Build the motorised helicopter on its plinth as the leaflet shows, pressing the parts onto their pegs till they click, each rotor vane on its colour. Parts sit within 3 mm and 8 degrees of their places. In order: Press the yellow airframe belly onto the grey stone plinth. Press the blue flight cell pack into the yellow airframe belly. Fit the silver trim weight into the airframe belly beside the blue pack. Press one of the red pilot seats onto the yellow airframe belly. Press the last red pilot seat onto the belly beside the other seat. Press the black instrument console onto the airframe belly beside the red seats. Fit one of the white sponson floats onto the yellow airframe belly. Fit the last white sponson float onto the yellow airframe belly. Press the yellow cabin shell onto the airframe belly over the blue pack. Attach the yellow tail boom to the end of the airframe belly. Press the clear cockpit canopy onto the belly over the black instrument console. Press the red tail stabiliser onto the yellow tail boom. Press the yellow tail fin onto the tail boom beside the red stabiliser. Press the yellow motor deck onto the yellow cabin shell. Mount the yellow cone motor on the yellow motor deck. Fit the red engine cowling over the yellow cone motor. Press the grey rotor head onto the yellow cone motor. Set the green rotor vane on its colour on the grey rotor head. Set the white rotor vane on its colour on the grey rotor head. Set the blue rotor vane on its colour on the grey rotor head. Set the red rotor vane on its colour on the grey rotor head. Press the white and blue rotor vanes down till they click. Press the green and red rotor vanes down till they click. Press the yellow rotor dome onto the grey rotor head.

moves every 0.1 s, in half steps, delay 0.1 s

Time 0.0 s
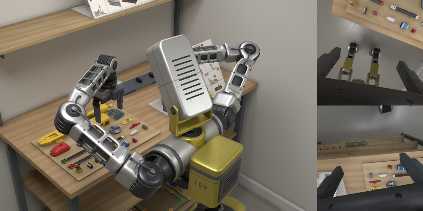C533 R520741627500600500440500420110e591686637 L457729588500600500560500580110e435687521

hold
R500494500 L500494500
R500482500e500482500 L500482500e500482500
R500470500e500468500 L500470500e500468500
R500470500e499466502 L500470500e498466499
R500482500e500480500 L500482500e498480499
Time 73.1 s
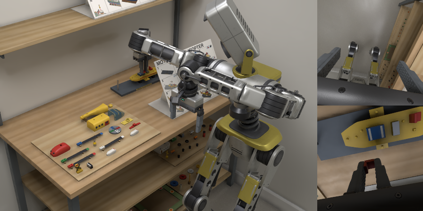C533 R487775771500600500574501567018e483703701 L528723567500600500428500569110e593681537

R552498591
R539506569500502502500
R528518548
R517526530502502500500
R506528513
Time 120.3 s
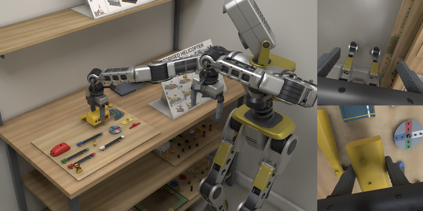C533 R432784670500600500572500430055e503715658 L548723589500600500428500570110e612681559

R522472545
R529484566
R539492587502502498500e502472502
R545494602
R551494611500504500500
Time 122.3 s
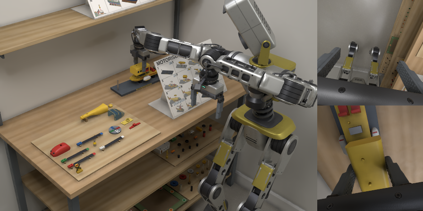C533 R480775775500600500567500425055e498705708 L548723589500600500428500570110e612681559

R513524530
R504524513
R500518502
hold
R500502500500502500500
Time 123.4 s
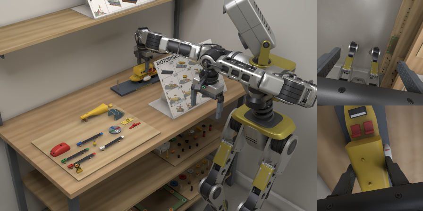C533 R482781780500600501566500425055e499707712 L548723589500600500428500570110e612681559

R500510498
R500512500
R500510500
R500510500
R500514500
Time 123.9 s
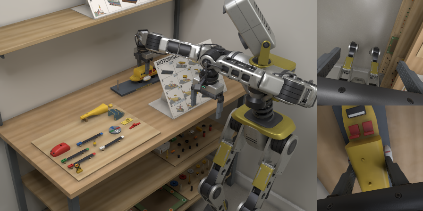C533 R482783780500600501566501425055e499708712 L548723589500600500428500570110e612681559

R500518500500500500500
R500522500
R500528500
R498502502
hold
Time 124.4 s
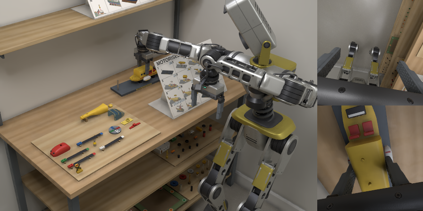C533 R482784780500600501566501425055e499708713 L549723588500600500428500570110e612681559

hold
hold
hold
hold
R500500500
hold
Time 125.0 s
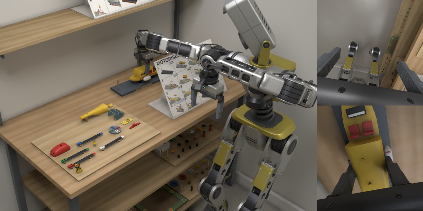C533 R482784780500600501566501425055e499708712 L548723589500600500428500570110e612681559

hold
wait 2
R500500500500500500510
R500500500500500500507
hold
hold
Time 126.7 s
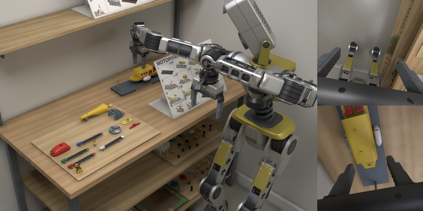C533 R476770769499600501567501426062e497702702 L548723589500600500428500570110e612681559

R436514393500496498500
R433518389
R431520390498496500500
R431520390
R431522390
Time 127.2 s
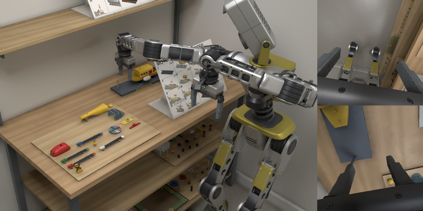C533 R458774741500600500569500428062e497704683 L548723589500600500428500570110e612681559

R433522389500496500500
R433522389
R433520389498496500500
R439522399
R447522413500498502500
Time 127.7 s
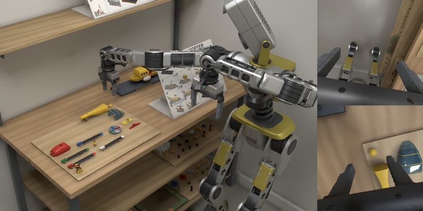C533 R439781709501600500571500430062e498711670 L548723589500600500428500570110e612681559

R459526434500498502500
R470534452
R482530475
R492516489
hold
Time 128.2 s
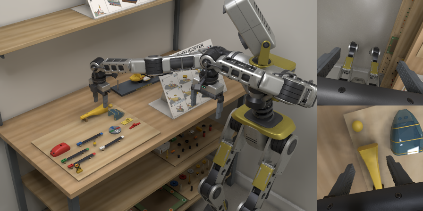C533 R432787697500600500572500430062e498718671 L548723589500600500428500570110e612681559

hold
hold
R500508498500498500486
R502518498500496500500
R502532498
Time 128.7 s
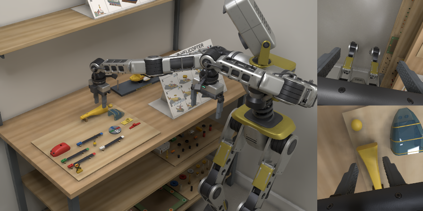C533 R432788697500600500572500431048e498718671 L548723589500600500428500570110e612681559

R500540500
R500536502
R500524500
R500512498
R500504500
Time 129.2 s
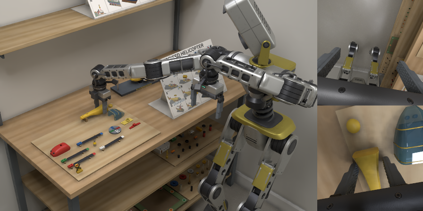C533 R432796697500600500573500432048e498723672 L548723589500600500428500570110e612681559

hold
hold
R500500500500500500460
R500500500500500500460
R500500500500500500460
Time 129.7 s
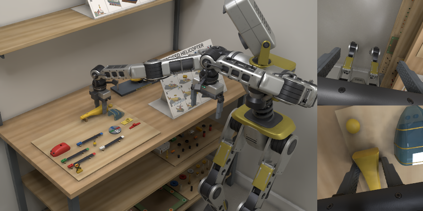C533 R432797697500600500573500432035e498723672 L548723589500600500428500570110e612681559

R500500500500500500490
R500498500500500500490
R500490500500500500490
R500480500
R500464500
R500454502
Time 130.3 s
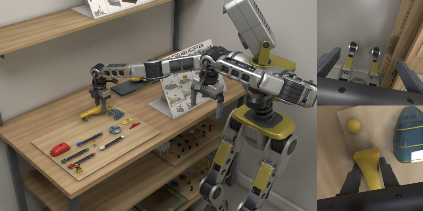C533 R432793697500600500573500431035e498721671 L548723589500600500428500570110e612681559

R509452515
R518456534
R527460554500502500500
R536464571
R545466590500504500500
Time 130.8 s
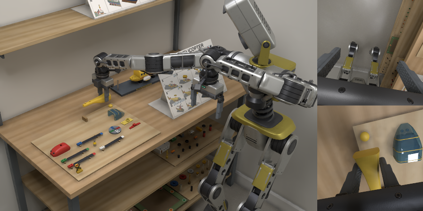C533 R438781708499600500572500431035e498712670 L548723589500600500428500570110e612681559

R551466603500506500500
R554466609
R554468609500504498500
R555480611500504498500
R555492611500504500500
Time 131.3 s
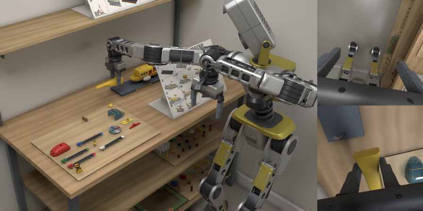C533 R450774733500600500570500428035e497706678 L548723589500600500428500570110e612681559

R554500609500506500500
R552500605
R547500592502504500500
R539502577
R527510556500502500500
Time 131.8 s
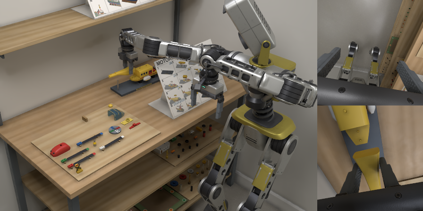C533 R465774762500600500567500426035e496706698 L548723589500600500428500570110e612681559

R518522538500502500500
R509530519
R503530506
R500524500
R500516500
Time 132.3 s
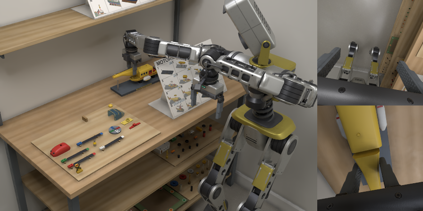C533 R467780767500600500566500425035e496709703 L548723589500600500428500570110e612681559

R500508500
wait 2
R500500500
R502502502
R505504503502502498500
R504506501
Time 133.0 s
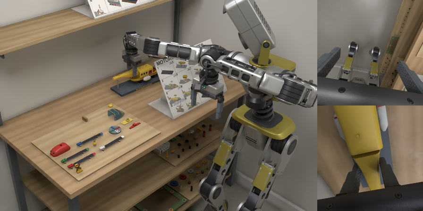C533 R467782767500600500566500425035e496710703 L548723589500600500428500570110e612681559

R500510500
R500512500
R500510500
R500510500
R500512500
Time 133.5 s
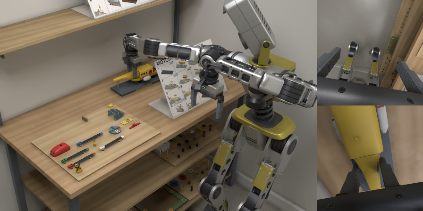C533 R468784767501600501565500424035e496711703 L548723589500600500428500570110e612681559

R500516502
R500520502
R500526500
R498504502
R498502502
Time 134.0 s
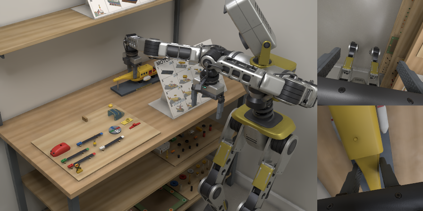C533 R468785767501600501565500424035e496711704 L549723588500600500428500570110e612681559

hold
hold
hold
hold
R500500500
hold
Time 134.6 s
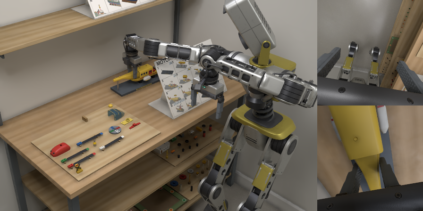C533 R468785767501600501565500424035e496711703 L548723589500600500428500570110e612681559

hold
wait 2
R500502500500500500526
hold
R500500500
hold
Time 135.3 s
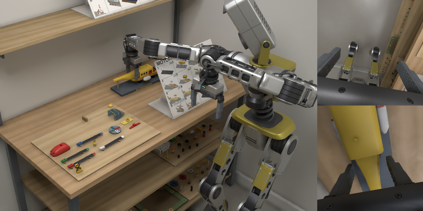C533 R468785767501600501565500424061e496711703 L548723589500600500428500570110e612681559

R500494500
R500484500
R500466500
R500450500
R498448490
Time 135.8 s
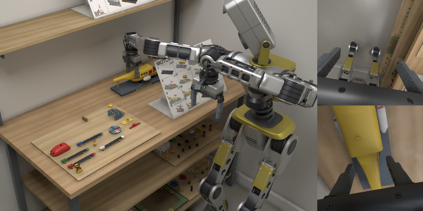C533 R468780767501600501565500424061e496708702 L548723589500600500428500570110e612681559

R496460476
R493474455
R489486435
R486492413498498500500
R483498397
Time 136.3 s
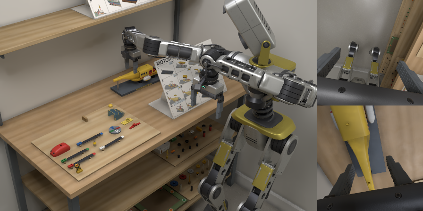C533 R466772758501600501565500424061e496705693 L548723589500600500428500570110e612681559

R482504387
R483510383500498500500
R483516383
R483526385
R481532386498498500500
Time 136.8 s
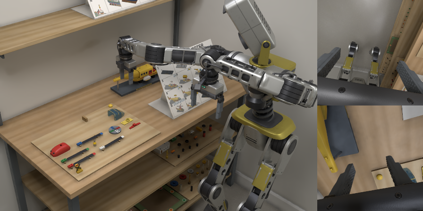C533 R462773729500600501567501426061e500703669 L548723589500600500428500570110e612681559

R481534386
R483532393
R485532409500498500500
R489534431
R492538451
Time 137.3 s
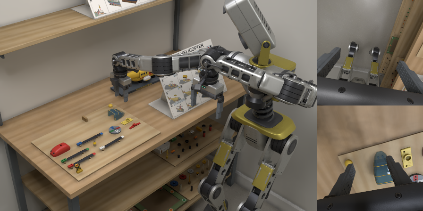C533 R457782701500600501568501426061e507708651 L548723589500600500428500570110e612681559

R495532470
R498518486
hold
hold
hold
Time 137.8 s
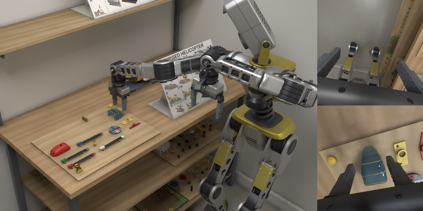C533 R456788693500600501568500427061e509711648 L548723589500600500428500570110e612681559

R500522500
R500544500
R500548502
R500534502
R500516500
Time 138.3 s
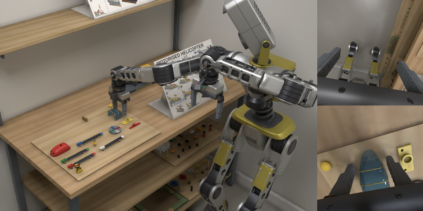C533 R456796693500600500568500427061e508715649 L548723589500600500428500570110e612681559

hold
R500500500
hold
R500500500500500500460
R500500500500500500460
R500500500500500500460
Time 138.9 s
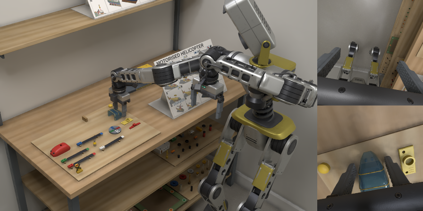C533 R456797693500600500568500427048e508717649 L548723589500600500428500570110e612681559

R500500500500500500490
R500498500500500500490
R500486500500500500490
R501472504
R509462517
R516456536
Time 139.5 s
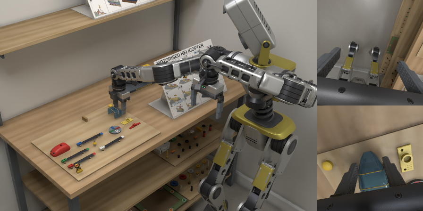C533 R456793694500600500568500427048e508715649 L548723589500600500428500570110e612681559

R526452561
R535454579
R545458600
R549458616500502500500
R552458621
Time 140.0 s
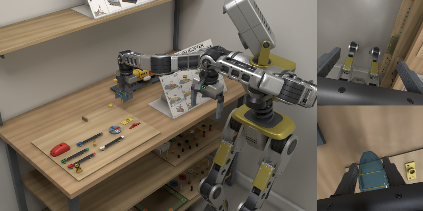C533 R465782714500600500568500427048e505707655 L548723589500600500428500570110e612681559

R554458621
R555458623
R555460623
R552470621500502498500
R552480621
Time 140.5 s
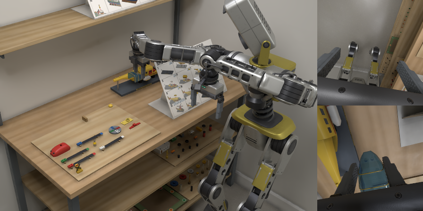C533 R480770747500600500567500426048e498701676 L548723589500600500428500570110e612681559

R553486623
R552488621
R552494621
R552498619502502502500
R545500604
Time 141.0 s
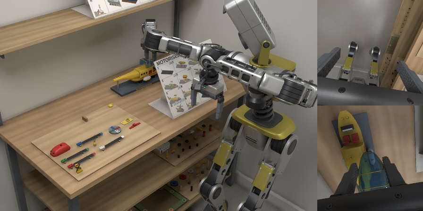C533 R494767779501600499567499426048e498702705 L548723589500600500428500570110e612681559

R538502585
R526512561
R517526544
R508546523
R503560508
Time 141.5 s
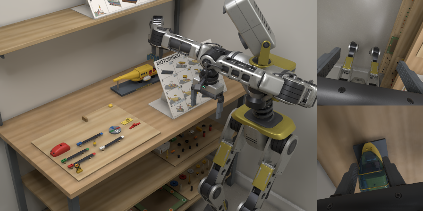C533 R502772797500600500566500425048e504707725 L548723589500600500428500570110e612681559

R500554500
R500538498
R500520498
hold
hold
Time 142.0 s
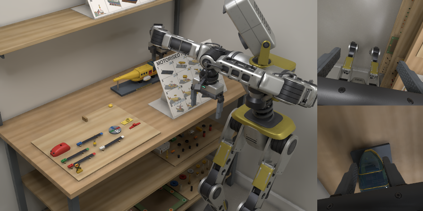C533 R502782797500600500566500425048e505709727 L548723589500600500428500570110e612681559

hold
R498500500
R495502497
R497506496
R498508498
R500510500
R500512500
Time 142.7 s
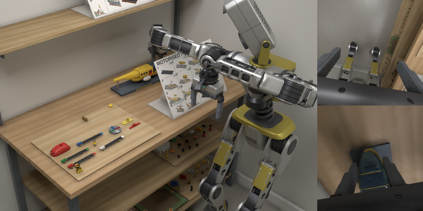C533 R501783797500600500566500425048e505709727 L548723589500600500428500570110e612681559

R500512498
R498514498
R498512498
R496516499
R496522499
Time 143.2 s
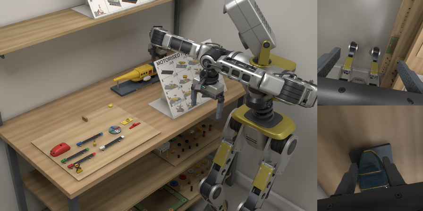C533 R502785797500600501566501425048e505709728 L548723589500600500428500570110e612681559

R495526497
R493530497
R493534495
R496504503500500500500
R496500501498500500500
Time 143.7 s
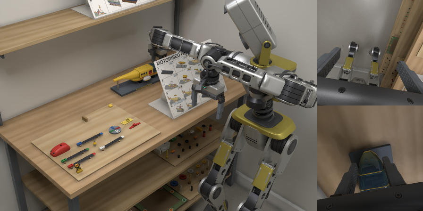C533 R502786797500600501566501425048e505709728 L549723588500600500428500570110e612681559

hold
hold
hold
hold
R497500496498500500510
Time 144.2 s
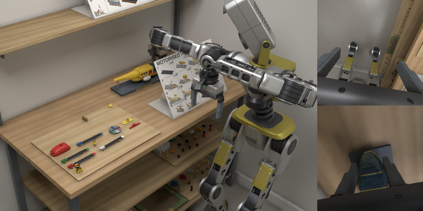C533 R502786797500600501566501425047e505709728 L548723589500600500428500570110e612681559

R497500496498500500506
hold
hold
R500496500
R500484500
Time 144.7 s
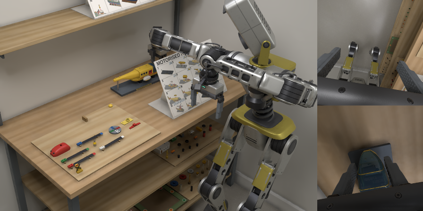C533 R501786797500600500567500425053e505709728 L548723589500600500428500570110e612681559

R500468500
R500446500
R497434496500498500500
R489442484500486500500
R478458465500472500500
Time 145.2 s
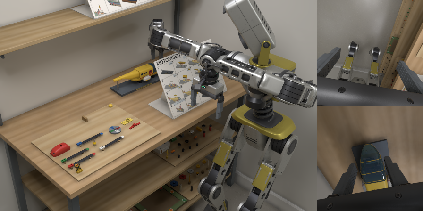C533 R501774796500600501568500426053e504707725 L548723589500600500428500570110e612681559

R467478445500456500500
R459494426500442500500
R452500406500428500500
R448500393500418500500
R449500387500414498500
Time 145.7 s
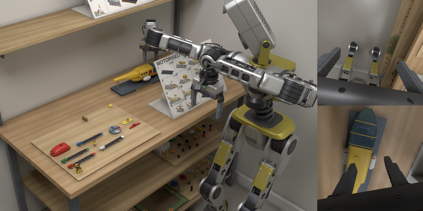C533 R490770777499600501595501469053e499701709 L548723589500600500428500570110e612681559

R453502386500414498500
R457510385500414500500
R463518384498414500500
R467522384498414498500
R471522385500412498500
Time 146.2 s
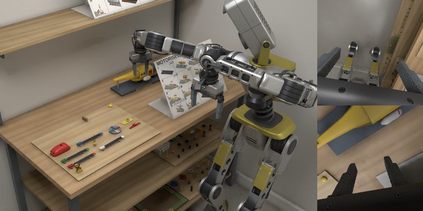C533 R478773743500600500584500554053e500694679 L548723589500600500428500570110e612681559

R477522382500412500500
R481522382500414500500
R485522381500414500500
R491524380498414500500
R496522377498414500500
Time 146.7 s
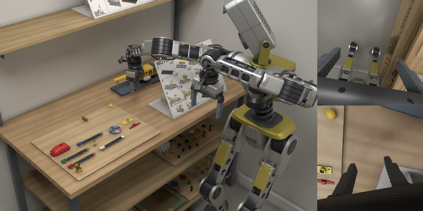C533 R473779712500600500519500598053e508690658 L548723589500600500428500570110e612681559

R500522376500414500500
R502522376500414500500
R507524381500416500500
R509522395500426500500
R510524415500442498500
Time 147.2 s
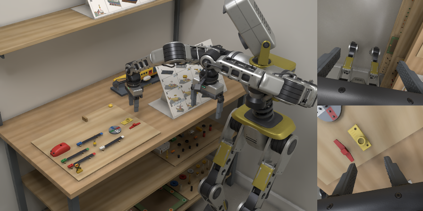C533 R474785683500600500451499587053e518689644 L548723589500600500428500570110e612681559

R508532438500458498500
R507536458498472500500
R503522479498486500500
R501506494
R500500500
